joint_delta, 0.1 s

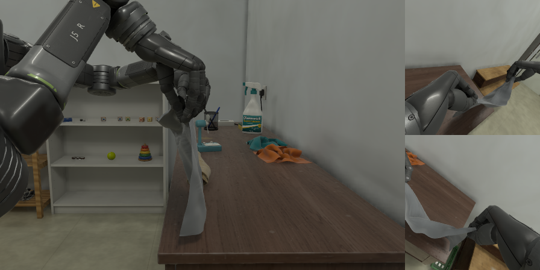R joints 63 24 -38 115 36 -106 47, 508 -107 1039, 10 7 -99, 99 8 10, 0, tips 14 43 124, 21 51 126, 5 47 126, -12 47 122, -28 49 109. L joints 69 55 -61 100 110 -42 32, 511 108 1039, -21 -81 -55, -96 28 -4, 0, tips 9 -42 124, 18 -46 124, 3 -49 127, -12 -47 122, -28 -49 109. Torso joints 277. Base. Camera 519 -664 1108, 4 98 -18, 100 -3 1

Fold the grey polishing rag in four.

R565495478441567480513500t503521491i499486494m500495497r500500500l500500500 L501511506507509522551500t508480492i501510496m501508496r500499500l500499500
